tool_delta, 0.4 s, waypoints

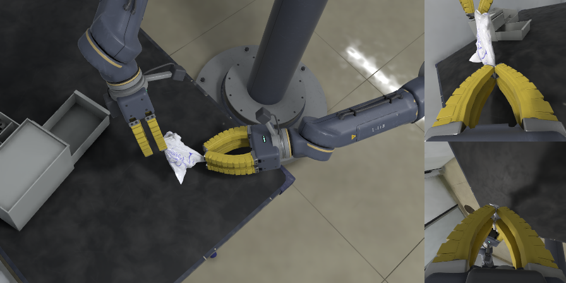R 6 970 471, 35 87 -35, -25 45 86, 1. L 118 1058 496, -96 24 -12, -7 21 98, 0. Camera 1115, 11 89 45, 99 -12 0

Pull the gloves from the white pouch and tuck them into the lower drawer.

R503499495500500500499 L498501499500500500500
